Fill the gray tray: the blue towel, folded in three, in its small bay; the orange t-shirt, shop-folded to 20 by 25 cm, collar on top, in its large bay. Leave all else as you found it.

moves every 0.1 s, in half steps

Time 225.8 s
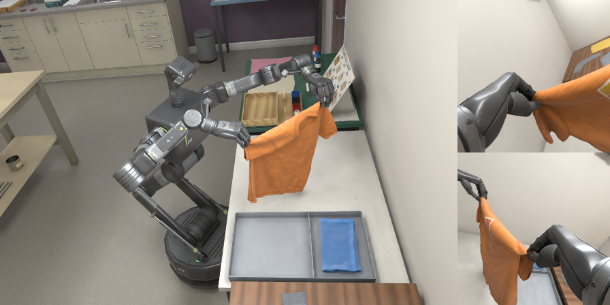C538 R491717555551585514582457462000t514542624i522551626m502547626r487547622l472549609e383717519 L573718602517584449459553574000t515461625i522449626m505452626r487453621l473451610e524729705

L513506495
hold
hold
R498498501 L496498502
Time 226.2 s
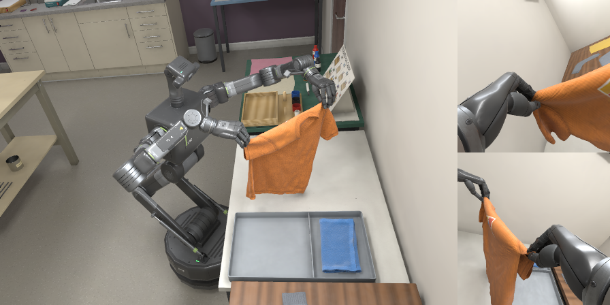C538 R490718556551585514582457462000t514542624i522551626m502547626r487547622l472549609e383717519 L574718601517584449460553574000t515461625i522449626m505452626r487453621l473451610e525730703

hold
L498498501
hold
hold
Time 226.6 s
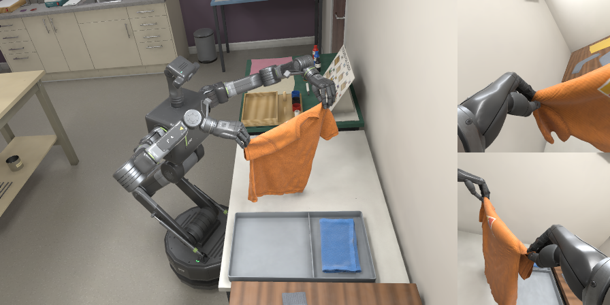C538 R491718556551585514582458462000t514542624i522551626m502547626r487547622l472549609e383717519 L574718601517584449460553574000t515461625i522449626m505452626r487453621l473451610e525730703

hold
hold
hold
hold
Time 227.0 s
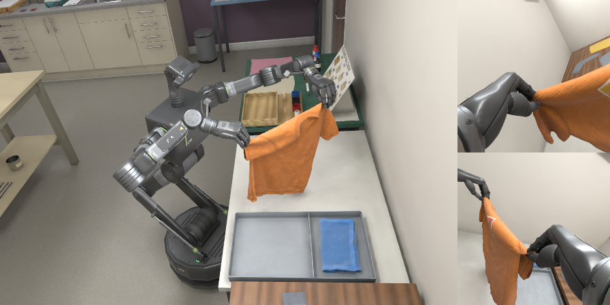C538 R491718556551585514582458462000t514542624i522551626m502547626r487547622l472549609e383717519 L574718601517584449460553574000t515461625i522449626m505452626r487453621l473451610e525730703

hold
hold
hold
hold
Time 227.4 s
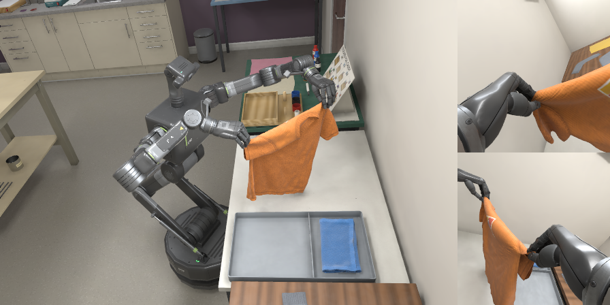C538 R491718556551585514582458462000t514542624i522551626m502548626r487547622l472549609e383717519 L574718601517584449460553574000t515461625i522449626m505452626r487453621l473451610e525730703

hold
hold
hold
hold
hold
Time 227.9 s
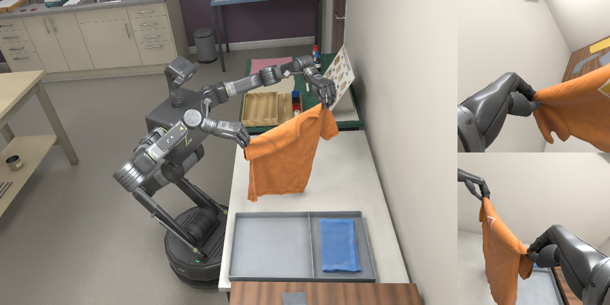C538 R491718556551585514582458462000t514542624i522551626m502548626r487547622l472549609e383717519 L574718601517584449460553574000t515461625i522449626m505452626r487453621l473451610e525730703

R497504508501500502500e499492503 L500504504502502499500
R496514517 L501514508
R496524526502500504500 L505526511504504500500
R496534532502500506500 L505534513505506502500
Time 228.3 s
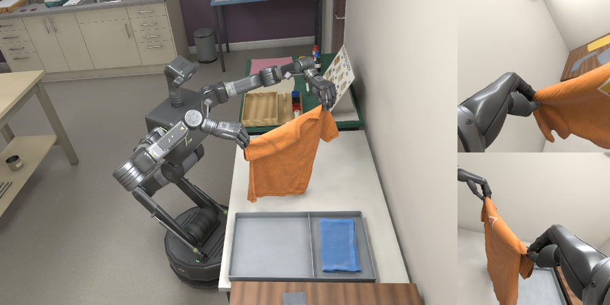C538 R490721558550586515583459462000t514542624i522551626m502548626r487547622l472549609e383717519 L575721602516585450461552576000t515461625i522449626m505452626r487453621l473451610e525731704

R497538534503500507500 L506536515505508502500
R496540536502500506500 L507538517503506503500
R496538536502500506500 L505536517503506503500
R495538535502500506500 L503538518505506502500
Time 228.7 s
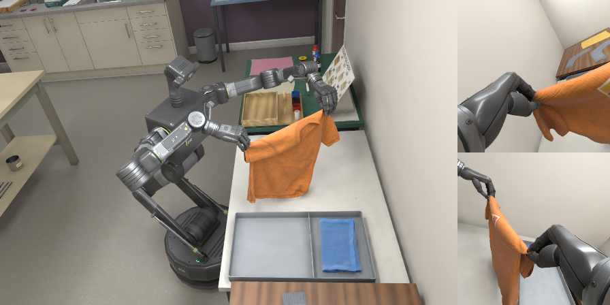C538 R490730566545588516584463461000t514542624i522551626m502548626r487547622l472549609e386717519 L576730605512587452464549580000t515461625i522449626m505452626r487453621l473451610e525735705

R495538535502498506500 L502538519505506502500
R497540534502498506500 L502540519505504502500e498514516
R497540534502496504500e516500502 L502538519505504502500e497512514
R497540534502494504500 L502538521e498512516
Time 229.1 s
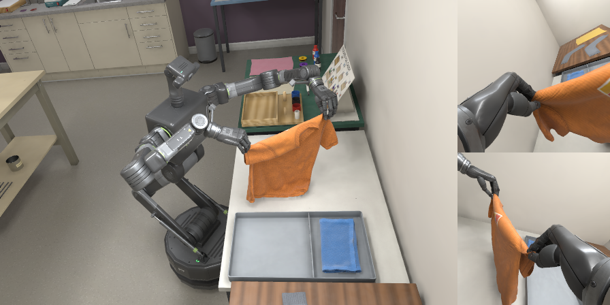C538 R489737572543589518586467461000t514542624i522551626m502548626r487547622l472549609e390717519 L577737609510589455465546582000t515461625i522449626m505452626r487453621l473451610e525738708

R497538534502492504500 L502538521505502502500
R496540532502492504500 L500538522505502502500
R496540532502494504500 L500540520505502502500
R496538532501494502500 L500540520505502502500
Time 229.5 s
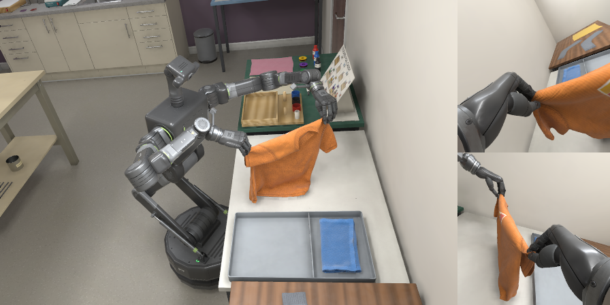C538 R489746579539590521589469466000t514542624i522551626m502548626r487547622l472549609e394719519 L578747613508590458466542584000t515461625i522449626m505451626r487453621l473451610e524741711

R496540532502492504500 L500538522505502502500
R496540532502492504500 L501538523505502502500
R496540532502494504500 L500538522505504502500
R496540532501494502500 L501540523
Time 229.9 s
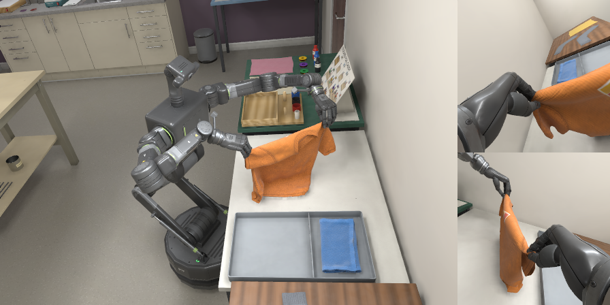C538 R489755586536590524591472470000t514542624i522551626m502548626r487547622l472549609e399721519 L578755618505592461467538586000t515461625i522449626m505451626r487453621l473451610e523744714

R498540531501494502500e528508503 L501540523505502502500
R496540532502492504500 L499540524505502502500e494510518
R496540532502492504500 L499538522505502502500
R496540532502494504500 L499536524504502500500
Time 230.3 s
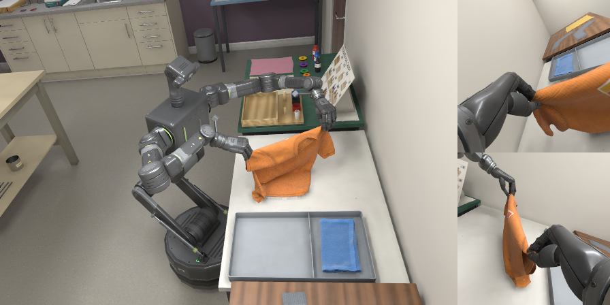C538 R489763592533591526593474474000t514542624i522551626m502548626r487547622l472549609e404723520 L579763623504593464467535588000t515461625i522449626m505451626r487453621l473451610e522747718

R496540532501494502500 L499540522505502502500
R496540532501494502500 L499538524505502502500
R496540532502492504500 L499538524505502502500
R494540533502492504500 L498538525505502502500
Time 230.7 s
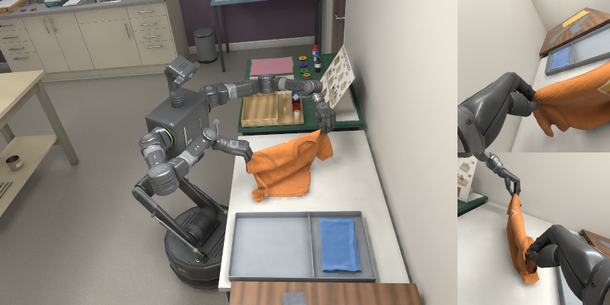C538 R488771598530591528594475478000t514542624i522551626m502548626r487547622l472549609e411727521 L579771627502594467468532589000t515461625i522449626m505451626r487453621l473451610e521750721

R494538533500494504500 L498540525505500502500
R494538533499494503500 L498538527506500499500
R496538532501494502500e536522513 L497538528506502499500
R495540530501494502500e534524514 L496538526505502502500
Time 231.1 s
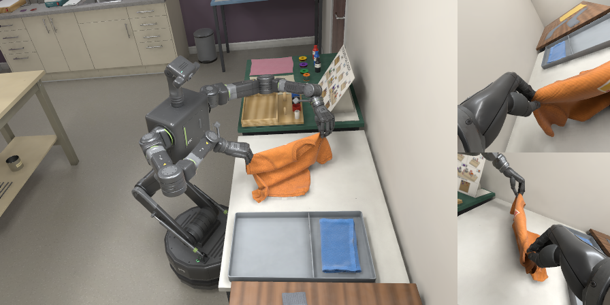C538 R488780605527592530596478482000t514542624i522551626m502548626r487547622l472549609e418732523 L579780633501596471469528591000t515461625i522449626m505451626r487453621l473451610e519752724

R496540532502492504500e535522516 L496538526505502502500
R496540532502492504500 L498538527505502502500
R494538533502494504500 L497538528505502502500
R494538533501494502500 L497536528505500502500
